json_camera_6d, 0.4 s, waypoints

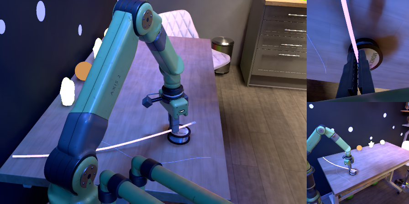R 68 96 1036, 7 84 53, -40 -47 79, 5. Camera 1512, 4 -87 -50
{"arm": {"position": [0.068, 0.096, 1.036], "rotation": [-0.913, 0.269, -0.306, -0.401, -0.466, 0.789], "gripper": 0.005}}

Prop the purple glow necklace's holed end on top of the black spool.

{"arm": {"position": [0.065, 0.099, 1.050], "rotation": [-0.906, 0.279, -0.317, -0.417, -0.470, 0.778], "gripper": 0.000}}
